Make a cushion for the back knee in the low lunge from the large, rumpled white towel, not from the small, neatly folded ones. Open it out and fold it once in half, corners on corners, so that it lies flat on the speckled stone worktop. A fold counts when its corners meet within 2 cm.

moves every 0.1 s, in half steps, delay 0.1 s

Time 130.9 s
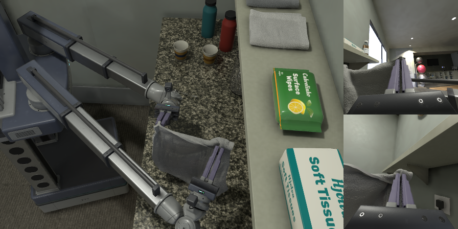C553 R533700371540446574588500453004e491733344 L488696390483440422402500521004e479733454

R500440480528500484500 L500440482465498506500
R498448482525500487500 L498448486471500508500
R497458488519500490500 L499458490474500505500
R499468490515500492500 L499466492480500504500
R500478496 L500478496
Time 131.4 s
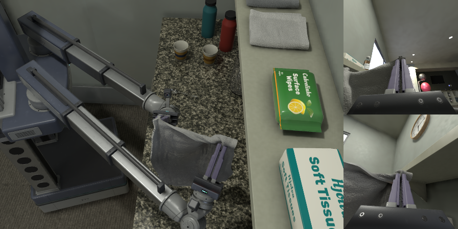C553 R533690367533429562588500453004e494733346 L488686386487423438402500520004e477733442

R500488500504500498500
L499494504498500500500
hold
R498496502
hold
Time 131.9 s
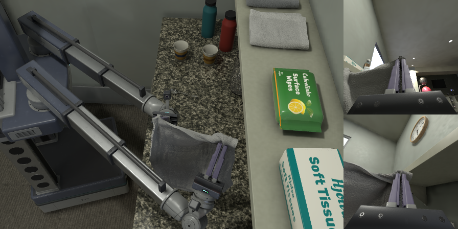C553 R533689366533428561588500453004e494733347 L488685385488421440402500520004e477733440

L500496502
hold
hold
hold
hold
